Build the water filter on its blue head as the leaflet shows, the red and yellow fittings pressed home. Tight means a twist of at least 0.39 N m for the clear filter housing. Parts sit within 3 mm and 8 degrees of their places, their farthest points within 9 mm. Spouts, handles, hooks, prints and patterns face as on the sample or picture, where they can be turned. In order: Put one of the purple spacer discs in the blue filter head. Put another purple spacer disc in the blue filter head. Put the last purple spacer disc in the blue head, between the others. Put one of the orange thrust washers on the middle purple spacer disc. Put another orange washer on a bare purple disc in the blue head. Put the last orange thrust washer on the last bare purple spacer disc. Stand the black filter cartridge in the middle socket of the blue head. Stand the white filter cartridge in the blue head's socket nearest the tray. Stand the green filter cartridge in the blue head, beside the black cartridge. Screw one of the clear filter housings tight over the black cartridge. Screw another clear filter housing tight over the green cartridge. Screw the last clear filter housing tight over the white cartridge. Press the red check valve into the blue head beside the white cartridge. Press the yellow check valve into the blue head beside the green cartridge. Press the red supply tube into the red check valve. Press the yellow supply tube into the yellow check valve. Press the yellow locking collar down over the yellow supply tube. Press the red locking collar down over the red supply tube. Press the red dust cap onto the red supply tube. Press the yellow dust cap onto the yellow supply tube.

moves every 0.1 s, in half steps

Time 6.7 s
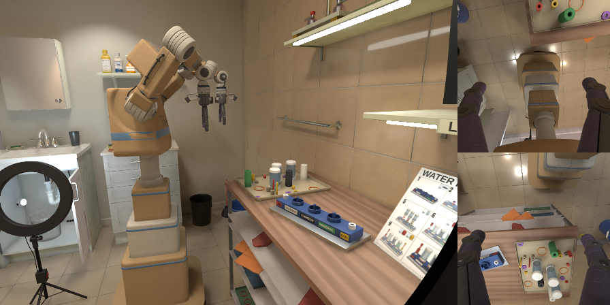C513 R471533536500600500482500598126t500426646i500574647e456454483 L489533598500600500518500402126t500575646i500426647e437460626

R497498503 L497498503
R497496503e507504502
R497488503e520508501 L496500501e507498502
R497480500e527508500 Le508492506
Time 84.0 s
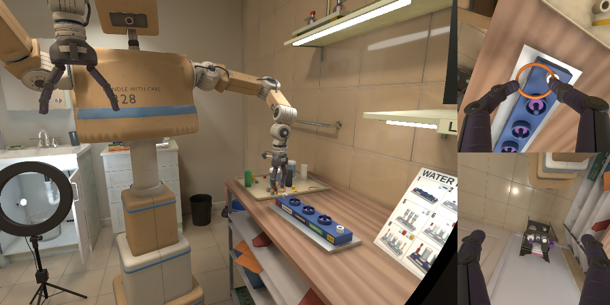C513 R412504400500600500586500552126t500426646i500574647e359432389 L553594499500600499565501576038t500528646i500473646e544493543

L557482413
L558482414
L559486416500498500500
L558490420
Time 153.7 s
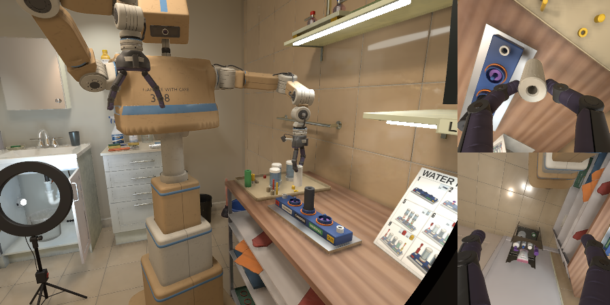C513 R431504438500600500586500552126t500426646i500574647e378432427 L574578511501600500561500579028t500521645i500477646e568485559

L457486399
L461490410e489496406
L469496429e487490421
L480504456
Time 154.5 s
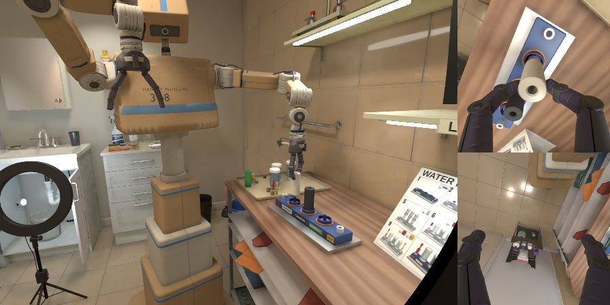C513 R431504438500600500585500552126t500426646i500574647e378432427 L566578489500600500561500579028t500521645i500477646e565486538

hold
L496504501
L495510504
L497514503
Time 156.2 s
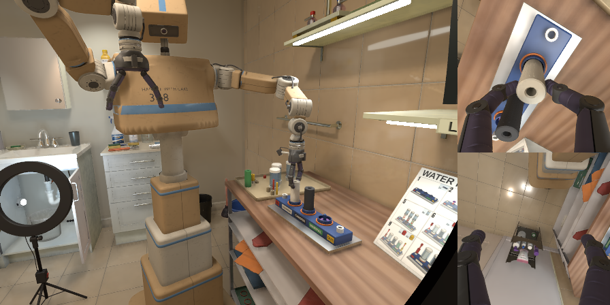C513 R430504438500600500585500552126t500426646i500574647e378432427 L566588490500600499561500579028t500520644i500475645e564491537

L495516507
L495508504
L497500503
L496496501t500477490i500537484
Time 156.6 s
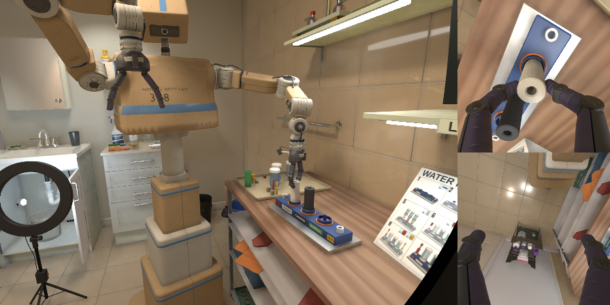C513 R431504437500600500586500552126t500426646i500574647e378432427 L566588490500600500561500579028t500521644i500476645e564491536

L497496503t500492497i500514496
Lt500501500i500499500
Lt500503500i500497500
Lt500504500i500496500
Lt500509500i500493500
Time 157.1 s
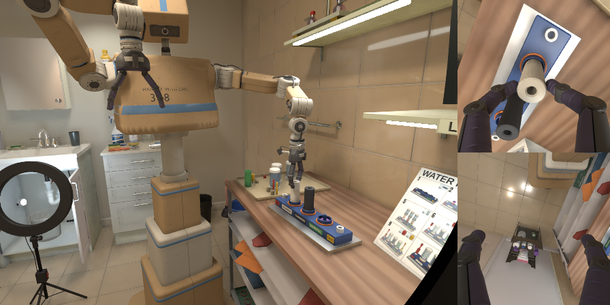C513 R431504438500600500586500552126t500426646i500574647e378432427 L566588490500600500561500579035t500524645i500472646e564491537

L496496501t500509501i500493501
Li500496500
hold
Li500501500
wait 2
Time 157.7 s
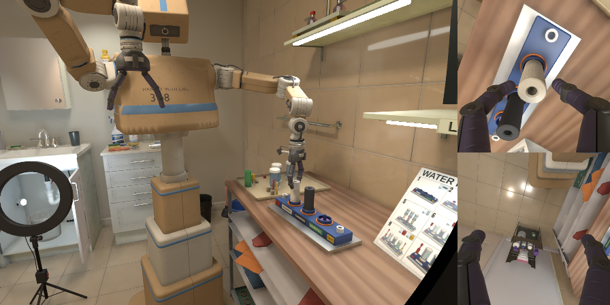C513 R431504438500600500585500552126t500426646i500574647e378432427 L565587490500600500561500579048t500533646i500468646e564491537

L498488501
L498474501
L497454503
L496442501
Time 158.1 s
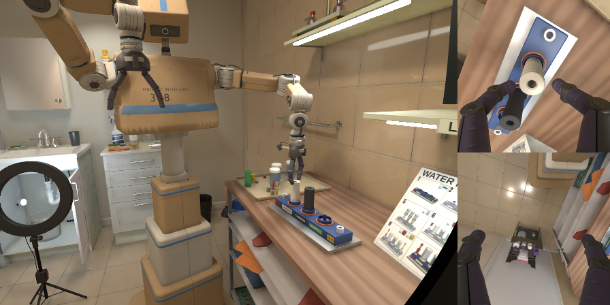C513 R431504438500600500585500552126t500426646i500574647e378432427 L565582490500600500561500579048t500533646i500468646e565489538

L497448500
L497464500
L498480501
hold
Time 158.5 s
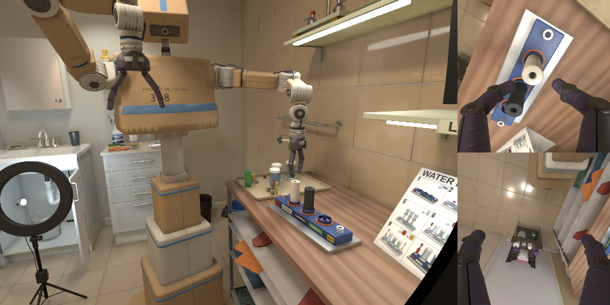C513 R431504438500600500585500552126t500426646i500574647e378432427 L565575490500600500561500579048t500533646i500468646e566485539

hold
hold
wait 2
B504495505
B512487512
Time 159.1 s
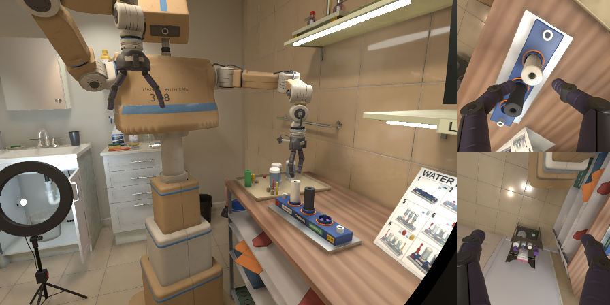C513 R432504437500600500585500553126t500426646i500574647e378432426 L566576490500600500561500580048t500533646i500468646e566485539

B522477521
B530469529
B535463535
B540458539
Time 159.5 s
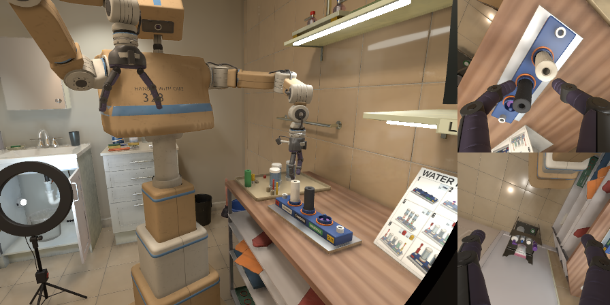C513 R434504418500600500580500560126t500426646i500574647e382432406 L563576483500600500554500584048t500533646i500468646e560485532

B541458539
B541458539
B537462536
B532467531
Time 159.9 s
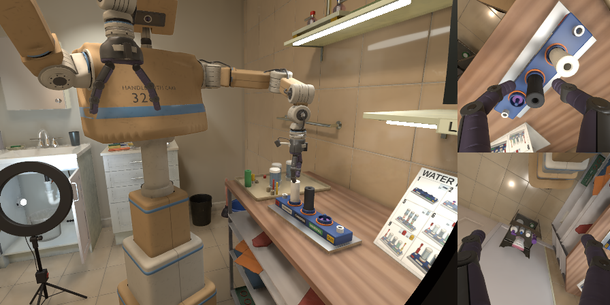C513 R440504397500600500573500568126t500426646i500574647e390432379 L562576475500600500544500590048t500533646i500468646e553485524

B525475524
B516484515
hold
hold
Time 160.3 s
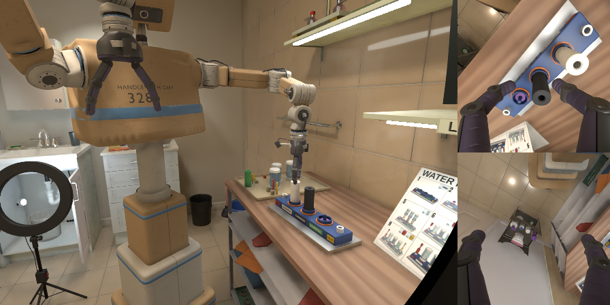C513 R443504389500600500571500571126t500426646i500574647e394432367 L561575472500600500541500591048t500533646i500468646e551485521

hold
hold
hold
hold
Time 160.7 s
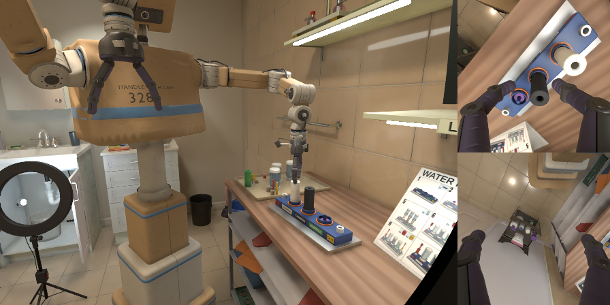C513 R443504390500600500571500570126t500426646i500574647e394432367 L562576473500600500541500591048t500533646i500468646e551485520

hold
hold
L495496504
L494498511
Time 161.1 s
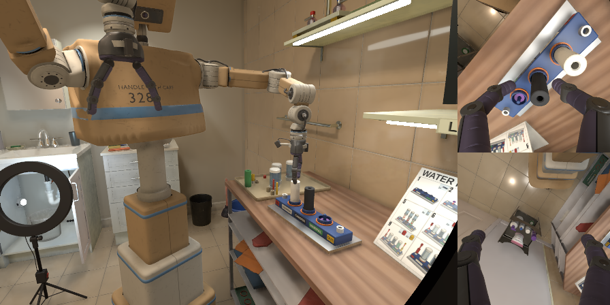C513 R443504390500600500571500570126t500426646i500574647e394432367 L562576473500600500541500591048t500533646i500468646e551485520

L489500523e500494518
L478502548e500490540
L470504569e496492562
L463506588
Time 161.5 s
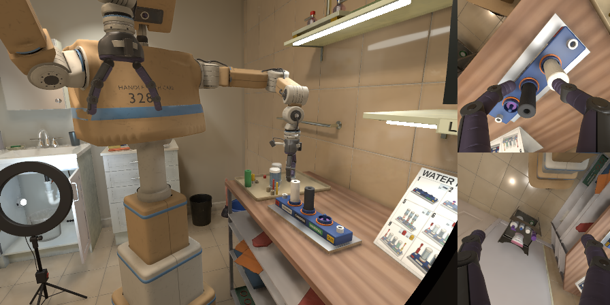C513 R443504390500600500571500570126t500426646i500574647e394432367 L557577483500600500541500591048t500533646i500468646e550484529

L460506597
L459508602
L459508602
L460508599
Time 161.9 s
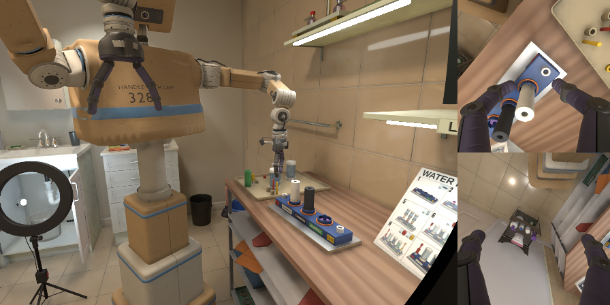C513 R443504390500600500571500570126t500426646i500574647e394432367 L550579504500600500541500591048t500533646i500468646e545484548

L458506598
L458508601
L460508599
L460508599
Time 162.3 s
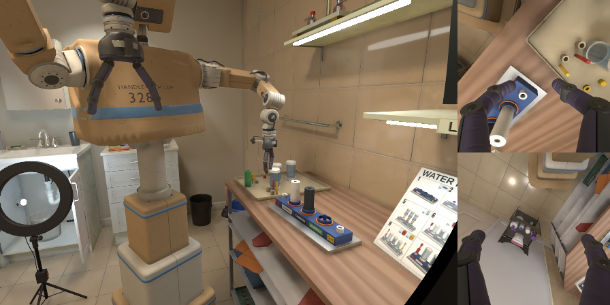C513 R443504390500600500571500570126t500426646i500574647e394432367 L542581525500600500541500591048t500533646i500468646e535482566

L458508601
L460508599
L458508601e424474562
L460508599e426476552
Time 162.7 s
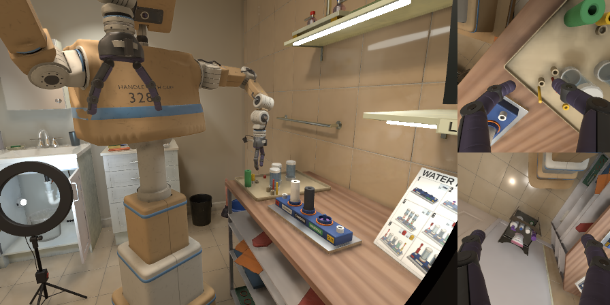C513 R443504390500600500571500570126t500426646i500574647e394432367 L534583545500600500541500591048t500533646i500468646e520477581

L461510598e426478543
L460512599
L461514598
L463516588
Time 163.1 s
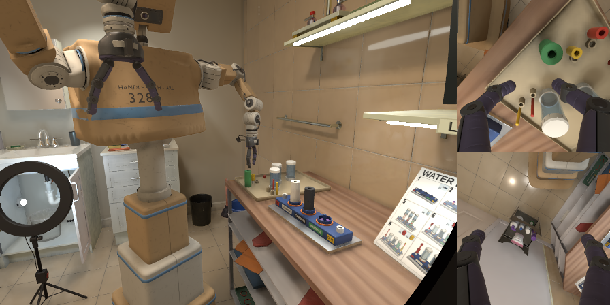C513 R443504390500600500571500571126t500426646i500574647e394432367 L526587565500600500541500591048t500533646i500468646e506472588

L468518573
L480518547e478508509
L490516522e493514504
L495510504e503508500
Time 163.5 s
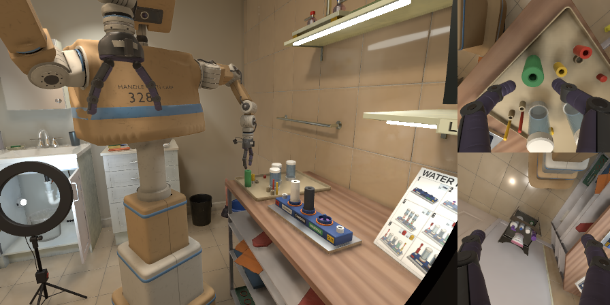C513 R443504390500600500571500570126t500426646i500574647e394432367 L523591574500600500541500591048t500533646i500468646e501472590

hold
L497498500
hold
L497498500
L497508497e500514500
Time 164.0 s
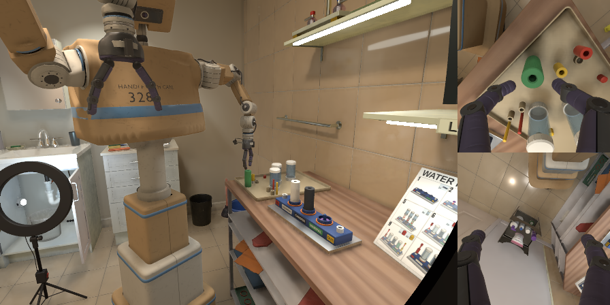C513 R443504390500600500571500570126t500426646i500574647e394432367 L523591574500600500541500591048t500533646i500468646e501472590

L499520496500498497500e504522499
L497530497
L497532500
L498528501
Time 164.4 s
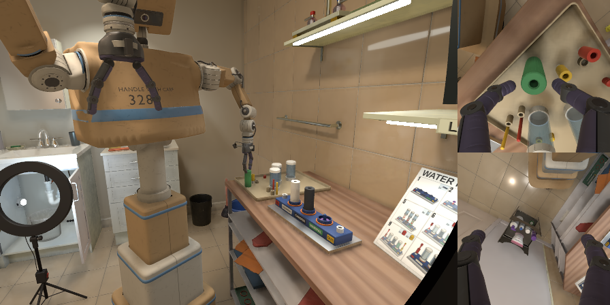C513 R443504390500600500571500570126t500426646i500574647e394433368 L523597573501600500540500592048t500533646i500468646e503477589

L499520498
L497508500
hold
hold
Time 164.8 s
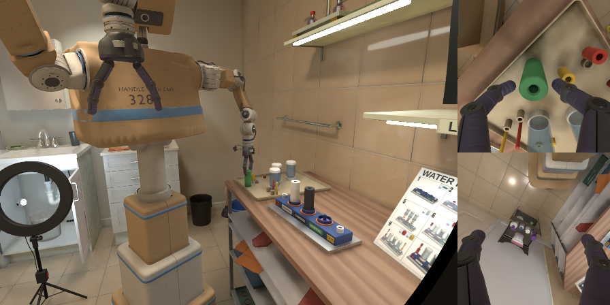C513 R443504390500600500571500570126t500426646i500574647e394433368 L523600573501600500540500592048t500533646i500468646e505479589

Lt500496500i500505500
hold
Lt500496500
Lt500496500i500504500
Lt500496500i500504500
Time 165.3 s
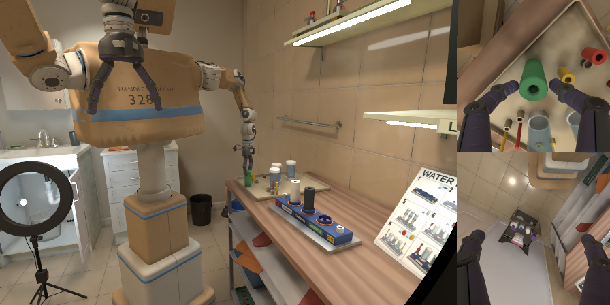C513 R443504390500600500571500570126t500426646i500574647e394433368 L523600573501600500540500592039t500528646i500473646e505479589

Lt500496500i500504500
Lt500496500i500504500
Lt500496500i500504500
Lt500489497i500516495
L497498500t500478491i500533485
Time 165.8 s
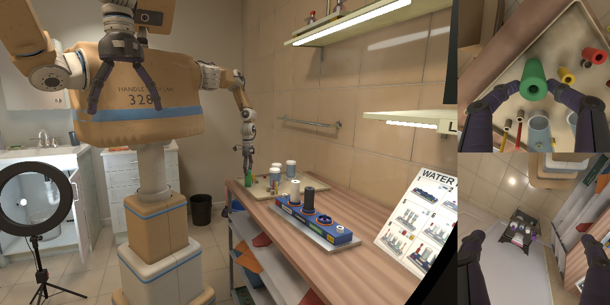C513 R443504390500600500571500570126t500426646i500574647e394433368 L523600573501600500540500592030t500524646i500476646e505479589

L497496500t500469484i500545473
L497488500i500544475
L497478500t500469485i500545474
L497458500
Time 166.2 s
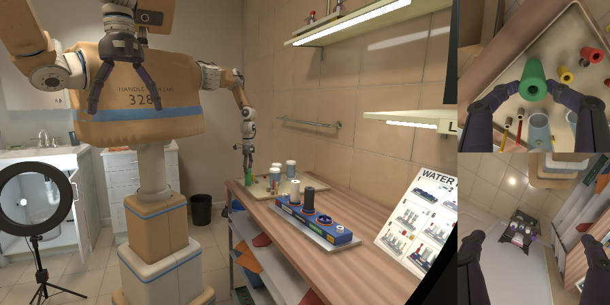C513 R443504390500600500571500570126t500426646i500574647e394433368 L523597573501600500540500592028t500522645i500477646e504477589

L497442500
L497432500
L497434500e466462506
L497448500
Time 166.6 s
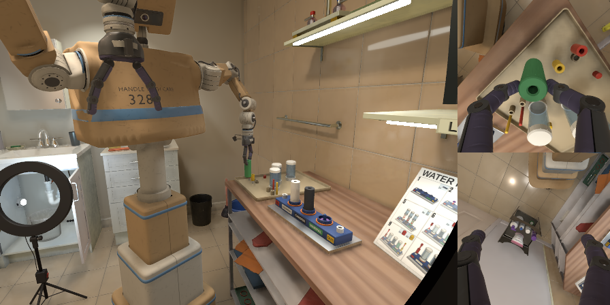C513 R443504390500600500571500570126t500426646i500574647e394433368 L523585573501600500540499592028t500522645i500477646e498469591

L497468500
L497484500
L497492500
hold
hold
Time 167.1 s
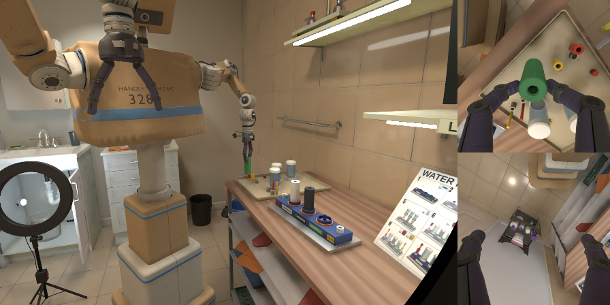C513 R443504390500600500571500570126t500426646i500574647e394433368 L523582573501600500540500592028t500522645i500477646e496466591

hold
hold
L497498500
L499500498
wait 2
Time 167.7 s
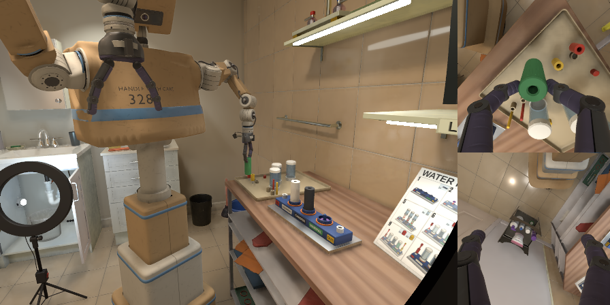C513 R443504390500600500571500570126t500426646i500574647e394433368 L523582573501600500540500592028t500522645i500477646e496467591

hold
B502504500
B508514502
B514527504
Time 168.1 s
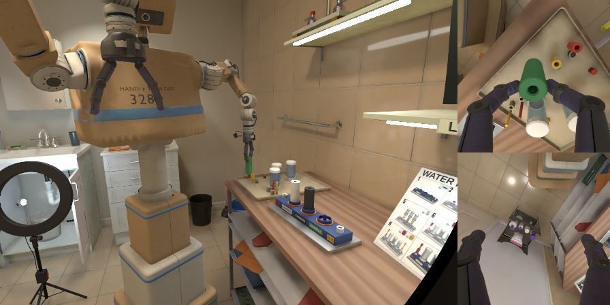C513 R446504391500600500571500571126t500426646i500574647e397433368 L525582574501600500540499592028t500522645i500477646e498467592

B517533504
B515529503
B509516502
hold
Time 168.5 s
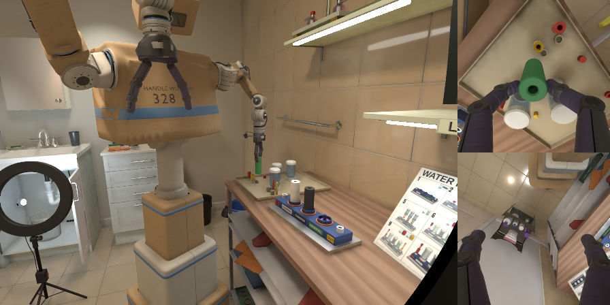C513 R461504396499600500570501571126t500426646i500574647e410433372 L538583579500600500539500592028t500522645i500477646e509467596

hold
hold
hold
hold
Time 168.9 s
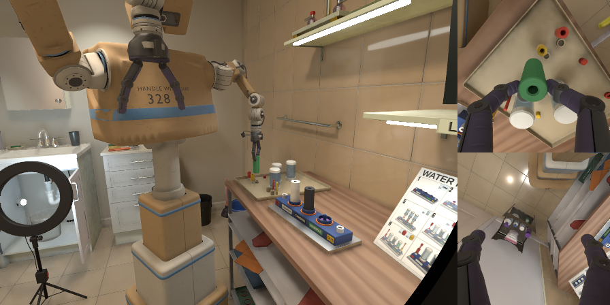C513 R458504395500600500570500571126t500426646i500574647e409433372 L535582578501600500539500592028t500522645i500477646e508467596

hold
hold
hold
R493498498 L496482498
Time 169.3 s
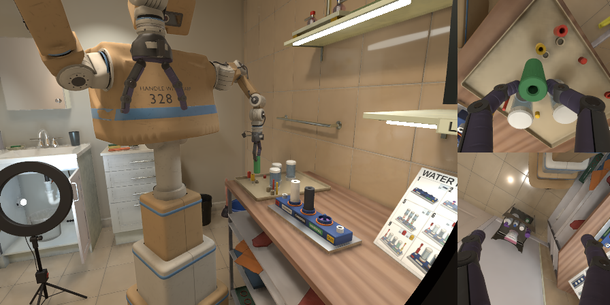C513 R458504395500600500570500571126t500426646i500574647e409433372 L536582578501600500539500592028t500522645i500477646e509467596

L500468497
L508446488
L515430471
L529430448
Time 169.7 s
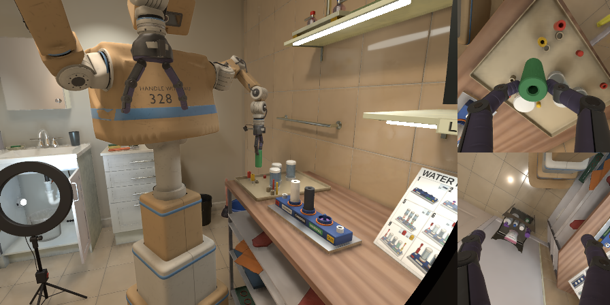C513 R458504395500600500570500571126t500426646i500574647e410433372 L538571574501600500539499592028t500522645i500477646e507461595

L540442427
L548462412e568514483
L553478406e582532478
L556490403e591544470
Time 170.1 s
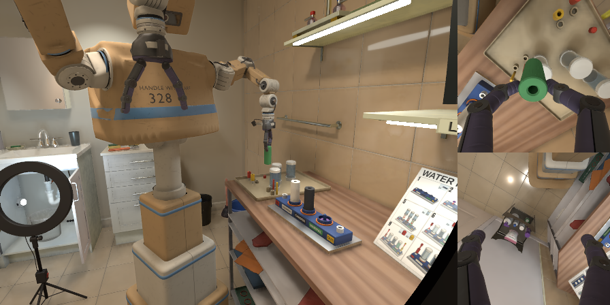C513 R459504395500600500570500571126t500426646i500574647e410432372 L549564557501600500539500592028t500522645i500477646e519462592

L555494401
L553496400
L550496403
L549496401
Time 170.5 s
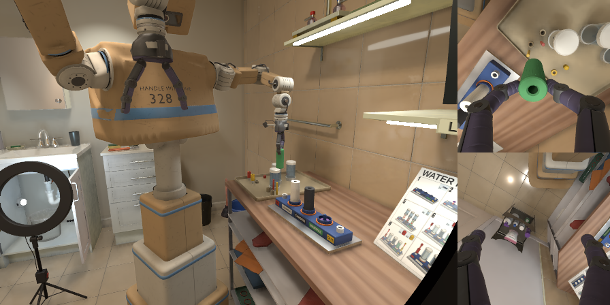C513 R458504395500600500570500571126t500426646i500574647e409433372 L561564537500600500539500592028t500522645i500477646e538473582

L546494407500498500500
R496498501 L535496424
Re501500502 L523496445e538522453
L517496459e531504462
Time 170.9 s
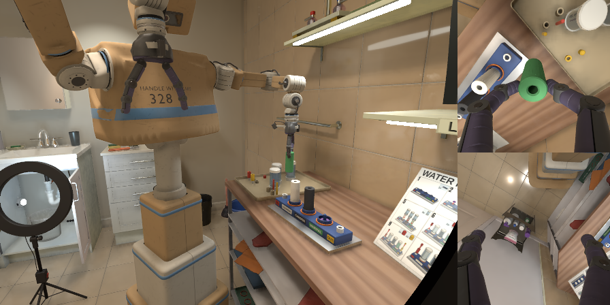C513 R458504395500600500570500571126t500426646i500574647e409432372 L568564522500600500538500592028t500522645i500477646e549482570

L518492460e528498462
L521494455e531496454
L530496431e538496432
L537496409e546488409
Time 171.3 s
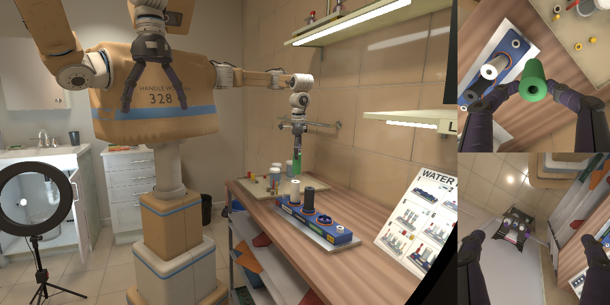C513 R458504395500600500570500571126t500426646i500574647e409432372 L574564510500600500538500592028t500522645i500477646e556481560

L538496398e542480396
L538494398e534474393
L535492395e526464384
L531492396e515466380
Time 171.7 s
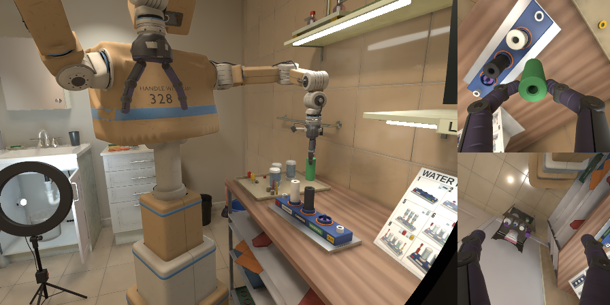C513 R458504395500600500570500571126t500426646i500574647e409432372 L582563489500600501538500592028t500522645i500477646e563476538

L527492394e506480383
L521496394e496500381
L510498390e488506380
L500506391e479512380
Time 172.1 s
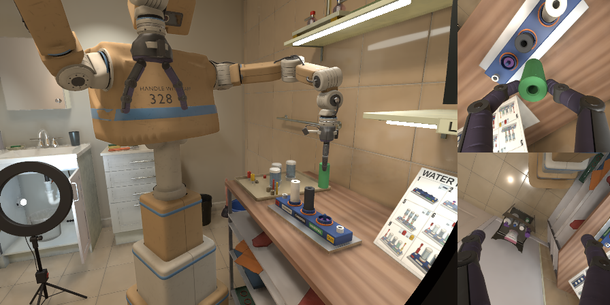C513 R458504395500600500570500571126t500426646i500574647e409432372 L586564466500600500538500592028t500522645i500477646e563473513

L484520400
L472538413
L471550440
L479552470
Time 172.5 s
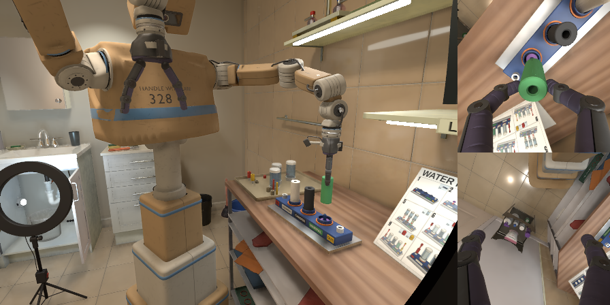C513 R458504394500600500570500571126t500426646i500574647e409432372 L582572451500600501538499592028t500522645i500477646e557479495

L489544491
L494530500
L497512503
hold
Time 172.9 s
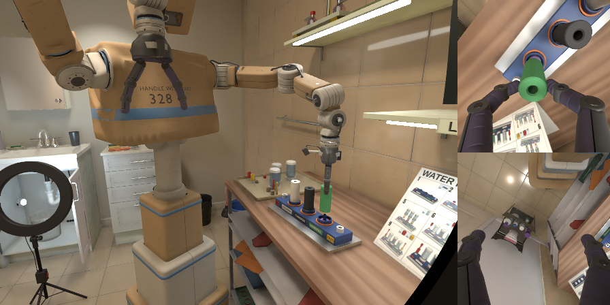C513 R458504395500600500570500571126t500426646i500574647e409432372 L581578450500600500538500592028t500522645i500477646e556484492

hold
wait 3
L497496505
hold
hold
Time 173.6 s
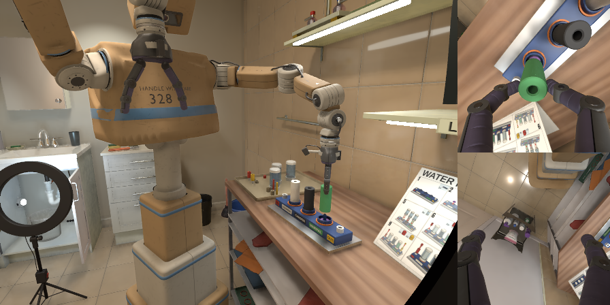C513 R458504395500600500570500571126t500426646i500574647e409432372 L581578450500600500538500592028t500522645i500477646e556484493

hold
L498502504
L498510504
L498516504
